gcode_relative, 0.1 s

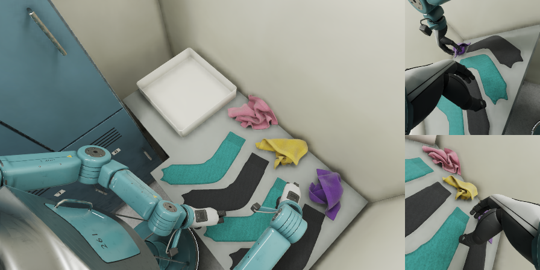R 505 -358 918, -1 0 -100, 100 0 -1, 60, tips 15 10 125, 21 84 125, 4 84 125. L 299 -187 919, 0 0 -100, -73 69 0, 60, tips 15 -10 125, 21 -84 125, 4 -84 125. Base. Camera 266 -258 1744, 32 30 -90, 57 -82 -7

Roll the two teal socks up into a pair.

T1 G91 G1 X11.5 Y0.3 Z5.3 A0.0 B0.0 C0.0 S59.6
T2 G91 G1 X1.2 Y-8.1 Z4.9 A0.1 B0.1 C-2.5 S59.5
